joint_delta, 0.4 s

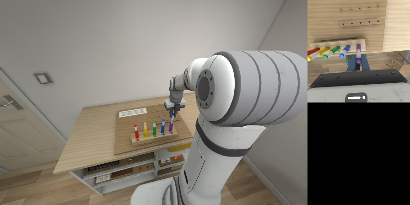R joints 12 2 121 0 57 -14, 436 -79 214, 1 -1 -100, 4 -100 1, 15. Torso joints 494. Base. Camera 8 133 679, 77 -16 -62, -20 -98 0

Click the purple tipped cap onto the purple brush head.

R500518519500462500485 B500500500
